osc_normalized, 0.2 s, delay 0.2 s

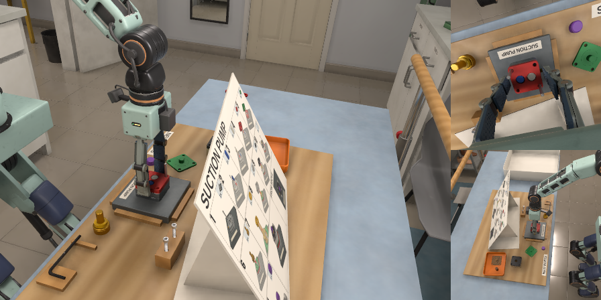R 478 -5 79, 0 1 -100, 0 100 1, 68. Base. Camera 778 -587 569, -20 82 -54, 96 27 6

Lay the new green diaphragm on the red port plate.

[0.000, 0.069, 0.181, -0.001, 0.001, -0.069, 0.01, 0.000, 0.000, 0.000]
